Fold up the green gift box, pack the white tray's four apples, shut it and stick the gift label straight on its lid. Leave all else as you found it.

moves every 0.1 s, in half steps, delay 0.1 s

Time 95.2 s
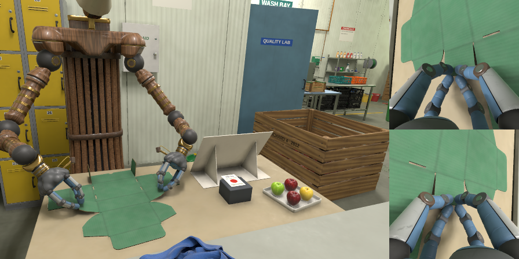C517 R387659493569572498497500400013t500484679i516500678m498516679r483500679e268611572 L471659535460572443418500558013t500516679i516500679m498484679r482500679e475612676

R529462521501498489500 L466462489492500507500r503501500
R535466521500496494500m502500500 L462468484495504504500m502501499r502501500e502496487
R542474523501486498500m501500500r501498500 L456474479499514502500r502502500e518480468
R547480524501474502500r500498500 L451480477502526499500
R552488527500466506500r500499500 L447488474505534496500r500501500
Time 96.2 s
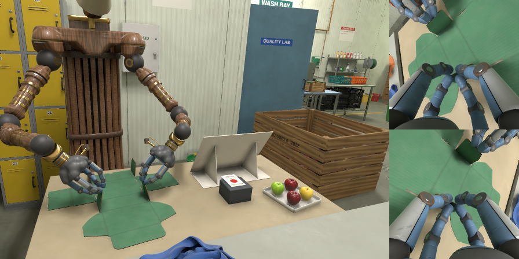C517 R407646503564573522534499406014t500482680i516500678m500515678r484500679e282597555 L450646524444573461444501583014t500518680i516500679m500485677r484501679e481599656

R532532524497484511500m500503502 L463532488505516490500t500497498m499498503
R525538520t500504498 L469538493504508493500m500497503e488492466
R514544513497498505500t500504498 L480546495t500497498e487500477
R504550507 L492552500e483508484
R496552499m501502501 L502554506m501497502r499500501e485510490
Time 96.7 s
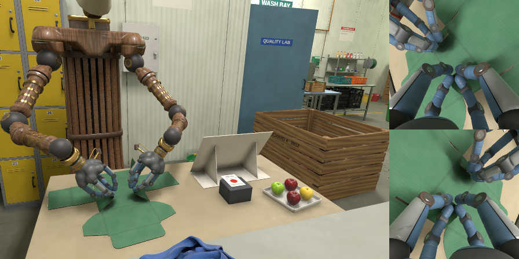C517 R417654509556578528544500410013t500483679i516500678m499516679r484501678e294594552 L439654520444578471455500589013t500517679i516500679m499485679r485500678e478596645

R498536501t500499500m501500500r499499501 L499536502m501499500
R497520503t500498501 L499518502t500501501m501500499r498499501
R497502505r495500503 L499502504m500501499r495499503
R492476502r493500504 L504476507r493499504
R484446494r493499504e485478484 L514446511r492500504
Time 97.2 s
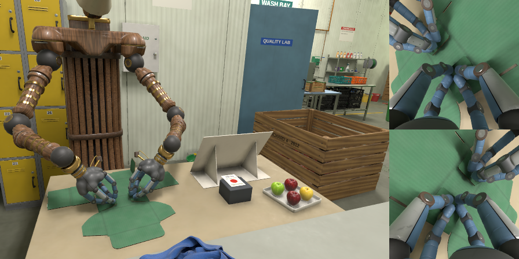C517 R416661509555579527545500411014t500484679i516500678m500517679r487501677e294596554 L440661521445579472455500589013t500516679i516500679m500483679r487500677e477598645

R471424486r495499503e475470478 L527424515
R455418482e469472480 L540420524502500499500
R439422478501500502500r501500499e463472482 L554422534503500497500r501500500
R427430478499500504500e456472486 L561428545503500495500r502500499
R412444499497504505500r502500498e434492503 L554446570503496497500r503500499
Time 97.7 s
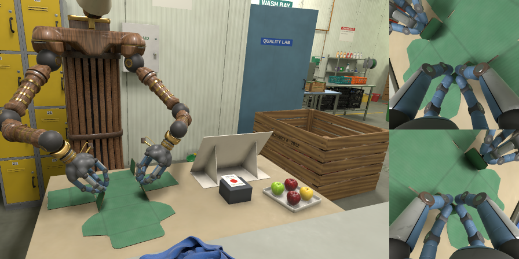C517 R406644504555579527544500410014t500484679i516500678m500517679r481500681e285590550 L450644526446580472455500589013t500516679i516500679m500484679r481500680e484592650

R400462527499508504500e414514525 L538462595502492499500r502500499
R394472544501510502500e409526543 L528472611502490499500e517524601
R391478549501510502500e412530555 L524478616502488499500e508524606
R392492544501510502500e418532562 L527490613502488499500e497528603
R392506538502512501500e424532566 L532506609502488499500e487530600
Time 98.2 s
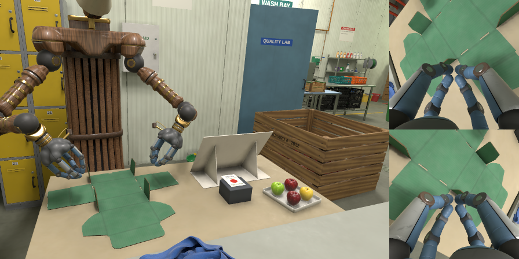C517 R379633510554582520537499407014t500484679i516500678m500517679r483500679e260595559 L461633551451581468447501585013t500516679i516500679m500484679r483500679e490596676

R396522528502512501500e433532570 L539524599502488501500
R399536519502512501500e446532572 L543538591502488501500
R403546512502512501500e454530572 L546546585502488501500
R411554509502512501500e464528569 L545552576502490499500
R433560507502508501500e478526554 L534560559502492499500
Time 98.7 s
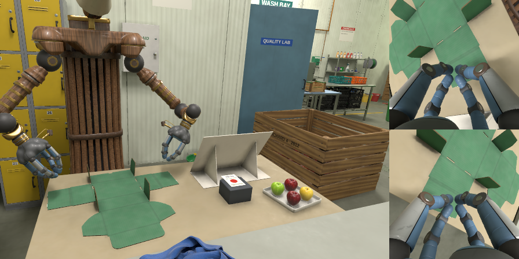C517 R351639516556582514525499403014t500484679i516500678m500517679r483500679e241605581 L473640578456581463437501577013t500516679i516500679m500484679r483500679e483605704

R457566504501504502500e494522537 L521566536
R480568502e505518524 L511568516
R494560500 L504560505502500499500
R501536502 L499536502
hold
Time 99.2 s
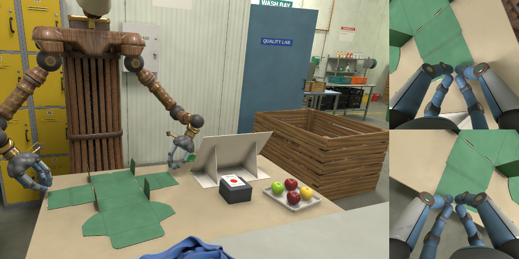C517 R340657517557582512521500402014t500484679i516500678m500517679r483500679e239611593 L478657586457581461434500575013t500516679i516500679m500484679r483500679e475611712

R499498502 L499498502
hold
hold
hold
L500498500
hold
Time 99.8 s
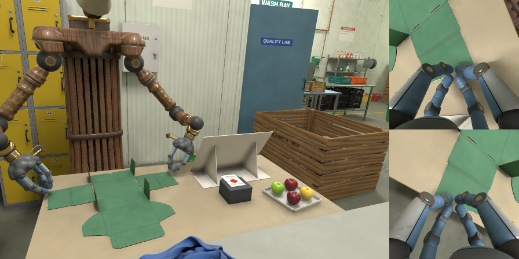C517 R340658517556582512521500402014t500484679i516500678m500517679r483500679e240612593 L478659587457582462434500575013t500516679i516500679m500484679r483500679e474612712

hold
L498498501
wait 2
R495512504500472500500 L495512506500528500500
R491524505500446500500 L492524509500552500500
R494524502500462500500 L495524504500536500500
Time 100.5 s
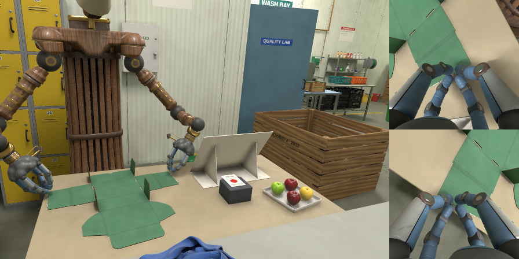C517 R339660518554582520535500406014t500484679i516500678m500517679r483500679e240610590 L477660587452582468445500584013t500516679i516500679m500484679r483500679e477610710

R499518502500488500500 L496520501500512500500
R502508508500498500500 L492508502
R507498508 L488500501
R513498509r499500501 L486498496r497501501
R512498507 L488498493r497501501
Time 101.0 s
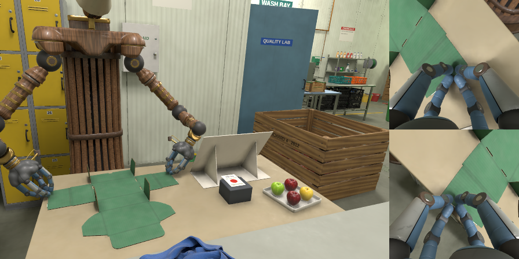C517 R340663519551582526545500411014t500484679i516500678m500517679r484500678e242607584 L475664587449582474455500589013t500516679i516500679m500484679r486500678e479608705

R510492505501500496500 L488492495499500504500r497500501
R508484506504500491500r502501500e501498498 L491484496496500509500
R506478505508500485500 L494478500492500515500
R503474503509500481500r508501497 L496474501490500517500r506499498
R504470507510500483500r510501496 L494470500490500517500r510500496e501502498
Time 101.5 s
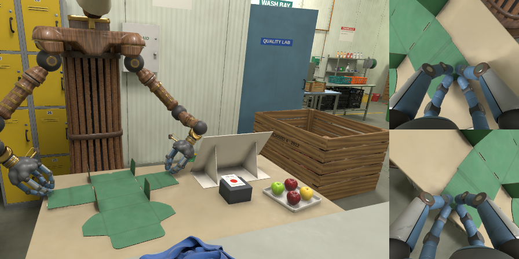C517 R341659519558576529545500411014t500484679i516500678m500517679r476500682e242608585 L475659587442576470454500589013t500516679i516500679m500484679r475500682e478609705

R509466510507500488500r512501495 L486466496494500514500r512500495
R518464511501500498500r513500494 L479464492499500502500r514500494
R527464515496498507500r513500494 L471464488504502493500r515500494
R530470518493498512500r510500495 L467470487507502488500r514500495
R528478517492500515500 L467476487506500486500r509500496
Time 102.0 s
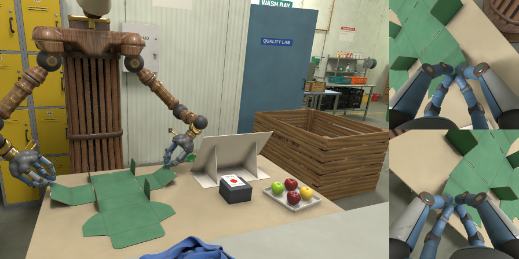C517 R344650521557577529545500411014t500484679i516500678m500517679r488500677e241606584 L472650585443577471455500589013t500516679i516500679m500484679r485500678e481607705

R518488511495500510500 L476486490504500491500
R509496508r500500501 Lr501501500
Rr498500501 Lr499500502
Rr497499502 Lr497500503
R501504502r496499503e499496498 L496504501r496500503
